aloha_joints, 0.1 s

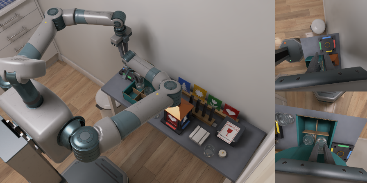R joints 81 15 -97 95 69 -80 83, 632 0 105, 21 0 -98, 0 100 0, 21. L joints 93 28 -93 87 92 -88 -31, 669 140 230, 0 0 -100, 100 0 0, 24. Torso joints 767. Base. Camera -80 -713 1405, 40 42 -81, 64 -76 -7
[1.622, 0.490, -1.626, 1.526, 1.614, -1.539, -0.538, 0.19, 1.420, 0.270, -1.691, 1.655, 1.196, -1.393, 1.444, 0.16, 0.767, 0.000, 0.000, 0.000]

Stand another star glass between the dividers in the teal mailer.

[1.623, 0.490, -1.626, 1.526, 1.614, -1.539, -0.538, 0.19, 1.378, 0.262, -1.729, 1.624, 1.152, -1.343, 1.447, 0.20, 0.767, 0.000, 0.000, 0.000]
